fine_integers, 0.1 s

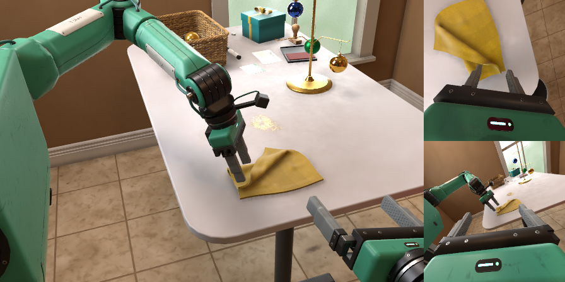R 563 -159 973, 3 100 -7, 97 -4 -26, 110. L 520 180 813, 26 -15 -95, -51 -86 0, 57. Camera 282 -520 1373, 20 81 -55, 96 -28 -7
56348,-15918,97313,-13955,-10439,-10057,11000,52025,17956,81271,29200,-8013,4579,5714

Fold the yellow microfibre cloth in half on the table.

56378,-15923,97321,-13951,-10442,-10064,11000,55078,21062,81464,29763,-5706,5432,6414
